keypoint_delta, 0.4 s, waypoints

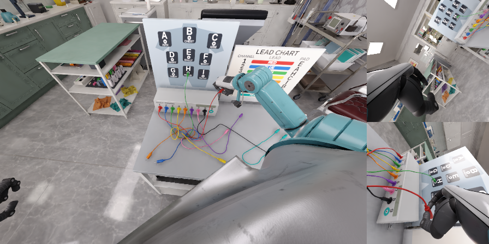R 194 397 507, 18 88 44, -74 -17 65, 1, tips 17 35 105, 18 58 108, 6 45 62. L -488 416 53, -25 83 49, -3 50 -87, 13, tips 18 -27 107, 17 -67 108, 7 -43 74. Base. Head -33 52. Camera 598, 0 79 62, 100 0 0

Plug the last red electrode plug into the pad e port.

R436449550449502512452501499t503518489i504482488m500500500 L500500500500498504500502496t500500500i500500500m500500500 B500500500 E500500
